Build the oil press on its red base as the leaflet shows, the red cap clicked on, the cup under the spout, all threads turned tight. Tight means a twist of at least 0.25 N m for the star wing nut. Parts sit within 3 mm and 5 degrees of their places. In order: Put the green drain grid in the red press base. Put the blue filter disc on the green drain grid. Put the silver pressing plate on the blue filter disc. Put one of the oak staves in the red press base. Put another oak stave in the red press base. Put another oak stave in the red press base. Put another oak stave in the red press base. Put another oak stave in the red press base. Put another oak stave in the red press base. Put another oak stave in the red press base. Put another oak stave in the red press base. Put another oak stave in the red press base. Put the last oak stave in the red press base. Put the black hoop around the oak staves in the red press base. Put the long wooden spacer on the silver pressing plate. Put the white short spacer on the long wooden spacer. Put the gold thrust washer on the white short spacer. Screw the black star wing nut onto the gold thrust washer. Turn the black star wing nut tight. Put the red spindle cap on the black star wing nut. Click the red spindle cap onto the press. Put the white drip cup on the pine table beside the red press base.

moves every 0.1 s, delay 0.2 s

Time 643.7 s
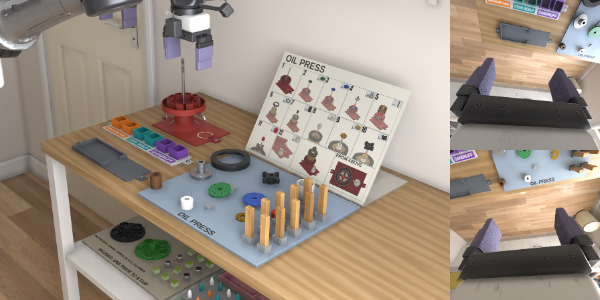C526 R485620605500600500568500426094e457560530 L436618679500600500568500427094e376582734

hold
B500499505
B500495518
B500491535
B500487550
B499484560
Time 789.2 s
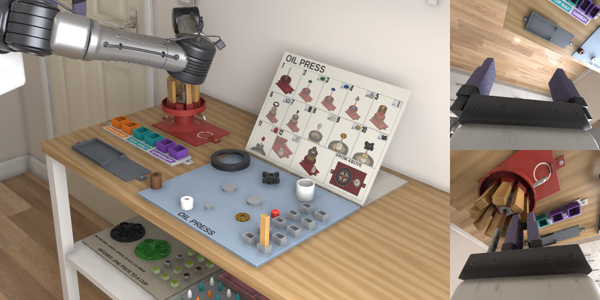C526 R479671715501600501543501410012e485627633 L400618690500600500583500444094e332582734

hold
hold
hold
R500492500
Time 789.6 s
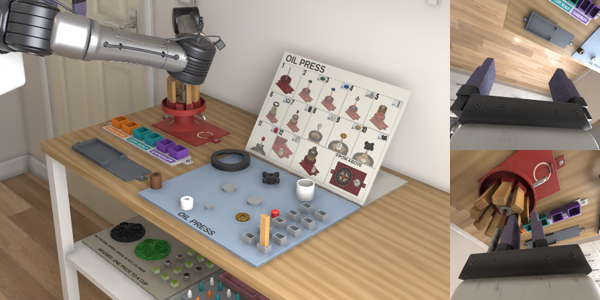C526 R479671715501600501543501410021e485627633 L400618690500600500583500444094e332582734

R501484498500500500512
R505480487500499500500
R508482473500498500500
R512492459500497500500
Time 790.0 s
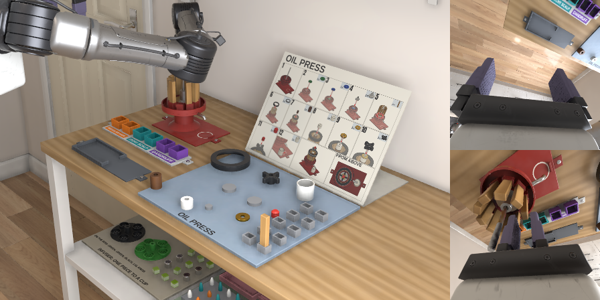C526 R480666713501600501543501410023e487625631 L400618691500600500583500444094e332582734

R515501452500497500500
R515506449499498500500
R515506449499498501500
R515506449500497501500
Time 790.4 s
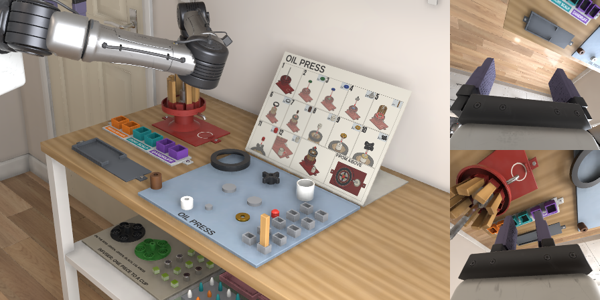C526 R485664694501600501547500412033e494623612 L400618690500600500583500444094e332582734

R515506449500497500500
R515506449499497500500
R515505450
R515505450500498500500
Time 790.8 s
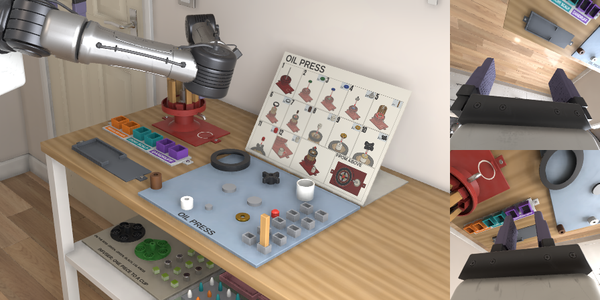C526 R492667671501600501551500414033e498619589 L400618690500600500583500444094e332582734

R515506449500497500500
R515506449499497500500
R515506449499497501500
R515506450
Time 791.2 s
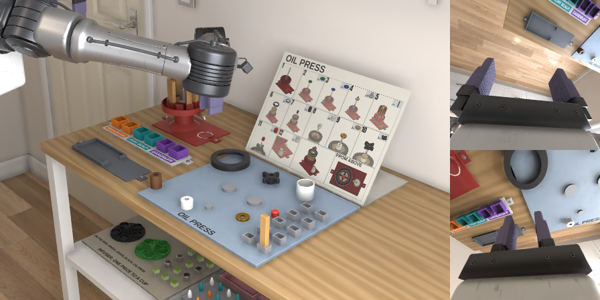C526 R499669649501600501554500416033e497609568 L400618690500600500583500444094e332582734

R515505450500498500500
R515505449500497500500
R515505449500497500500
R516505450500498500500e484472472
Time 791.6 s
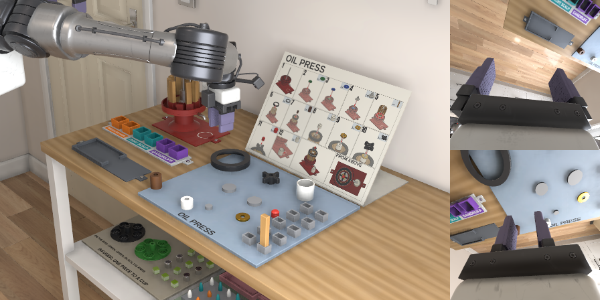C526 R505672627500600501557500418033e492595552 L400618690500600500583500444094e332582734

R516506449500498500500
R515506450500497500500
R515506449499497500500
R515505449499498500500
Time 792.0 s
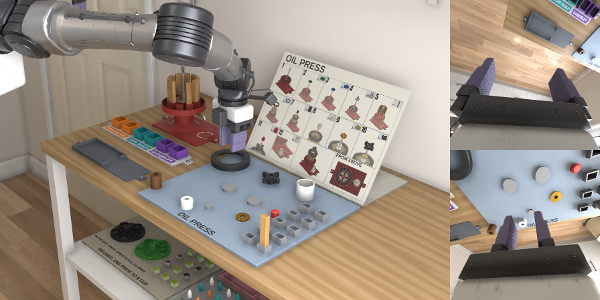C526 R512674605500600501560500420033e485584542 L400618690500600500583500444094e332582734

R515505449500498500500
R515506449500497500500
R515506450500497500500
R515505450500497500500
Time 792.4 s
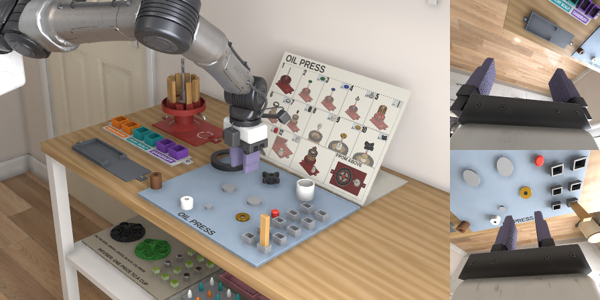C526 R518677583500600501563500423033e479576536 L400618690500600500583500444094e332582734

R515505450
R514506454499498500500
R512508461499498500500
R508510475500498500500
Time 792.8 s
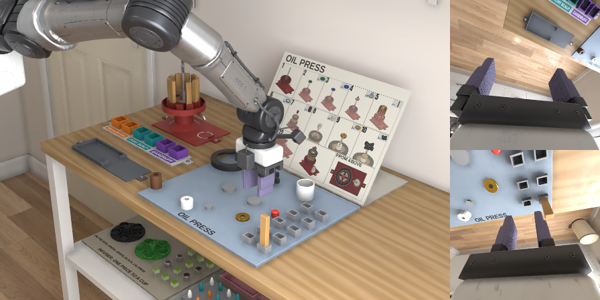C526 R525679561500600500566500425033e476574532 L400618690500600500583500444094e332582734

R503512487500498500500
R501508496
hold
hold
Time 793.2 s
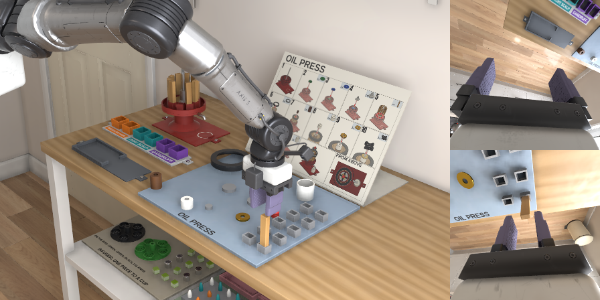C526 R527684554500600500568501427033e476577532 L400618691500600500583500444094e332582734

hold
R500506500500502500500
R500512500500503500500
R499514500499503500500
R499512500499503500500
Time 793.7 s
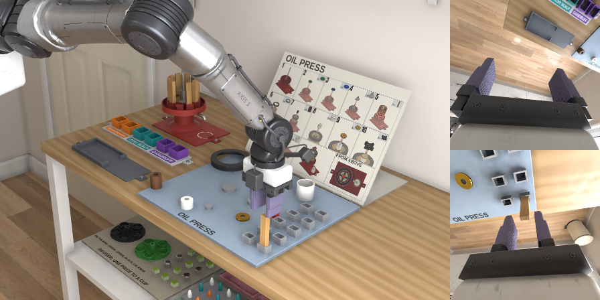C526 R527685554500600500567500425033e477578533 L400618690500600500583500444094e332582734

R500507500
hold
hold
R500500500500500500467
